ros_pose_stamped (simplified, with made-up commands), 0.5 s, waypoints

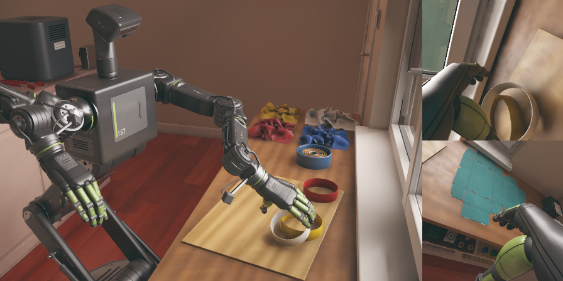R 301 -412 235, 0 0 -100, 100 0 0, 96, tips 15 -12 123, 21 106 124, 4 106 125, -13 107 122, -28 104 102. L 636 -2 89, 11 45 -88, -99 12 -7, 96, tips 16 22 118, 21 -115 119, 4 -115 120, -12 -116 117, -27 -108 100. Base. Camera 949 -957 728, -46 80 -38, 87 50 -1
right_pose: {position: {x: 0.3007, y: -0.4117, z: 0.2354}, orientation: {x: -0.707, y: -0.707, z: 0.000, w: 0.001}}
right_gripper: {position: 0.0960}
right_thumb: {thumb_x: 0.0149, thumb_y: -0.0120, thumb_z: 0.1231}
right_index: {index_x: 0.0211, index_y: 0.1056, index_z: 0.1242}
right_middle: {middle_x: 0.0039, middle_y: 0.1063, middle_z: 0.1253}
right_ring: {ring_x: -0.0125, ring_y: 0.1067, ring_z: 0.1216}
right_little: {little_x: -0.0282, little_y: 0.1043, little_z: 0.1022}
left_pose: {position: {x: 0.6356, y: -0.0023, z: 0.0892}, orientation: {x: -0.651, y: 0.720, z: 0.134, w: 0.200}}
left_gripper: {position: 0.0960}
left_thumb: {thumb_x: 0.0157, thumb_y: 0.0217, thumb_z: 0.1182}
left_index: {index_x: 0.0210, index_y: -0.1145, index_z: 0.1192}
left_middle: {middle_x: 0.0042, middle_y: -0.1155, middle_z: 0.1201}
left_ring: {ring_x: -0.0124, ring_y: -0.1160, ring_z: 0.1165}
left_little: {little_x: -0.0267, little_y: -0.1080, little_z: 0.0996}
base: {forward: 0.0000, left: 0.0000, turn_left: 0.000}

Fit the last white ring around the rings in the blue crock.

right_pose: {position: {x: 0.3008, y: -0.4119, z: 0.2353}, orientation: {x: -0.707, y: -0.707, z: 0.000, w: 0.001}}
left_pose: {position: {x: 0.6396, y: 0.0127, z: 0.0589}, orientation: {x: -0.653, y: 0.721, z: 0.127, w: 0.197}}
left_gripper: {position: 0.0956}
left_thumb: {thumb_x: 0.0156, thumb_y: 0.0217, thumb_z: 0.1181}
left_index: {index_x: 0.0210, index_y: -0.1146, index_z: 0.1192}
left_middle: {middle_x: 0.0042, middle_y: -0.1152, middle_z: 0.1201}
left_ring: {ring_x: -0.0124, ring_y: -0.1158, ring_z: 0.1166}
left_little: {little_x: -0.0278, little_y: -0.1123, little_z: 0.0964}
base: {forward: -0.0001, left: 0.0000, turn_left: 0.000}
